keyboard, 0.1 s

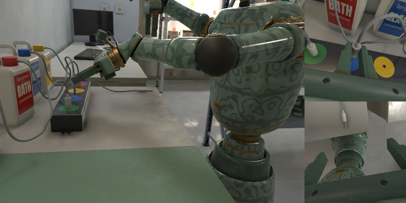R -3 51 1027, 0 100 0, -23 0 97, 110. L -223 183 718, -86 48 -17, -19 2 98, 14. Camera 296, 2 32 95, 100 -5 0

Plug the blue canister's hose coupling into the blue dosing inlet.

L> a1 f5 s1 x14
